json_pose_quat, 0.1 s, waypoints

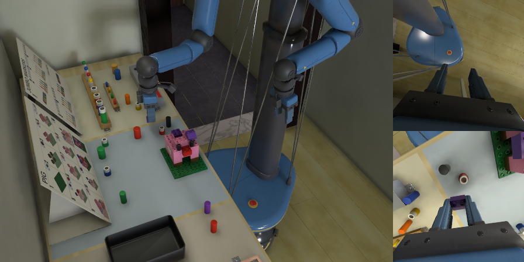R 453 -116 79, 0 -1 -100, 45 89 0, 30. L 73 217 108, -19 1 -98, 9 100 -1, 46. Base. Camera 1037 928 1056, -46 -59 -67, -79 61 0
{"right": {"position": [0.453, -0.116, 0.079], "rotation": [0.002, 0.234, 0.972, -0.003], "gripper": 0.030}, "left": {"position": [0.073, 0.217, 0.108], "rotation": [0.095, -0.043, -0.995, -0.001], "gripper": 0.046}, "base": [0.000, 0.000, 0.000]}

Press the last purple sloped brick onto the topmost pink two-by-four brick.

{"right": {"position": [0.464, -0.088, 0.096], "rotation": [0.000, 0.088, 0.996, 0.001], "gripper": 0.000}, "left": {"position": [0.074, 0.217, 0.108]}, "base": [-0.001, -0.001, -0.001]}
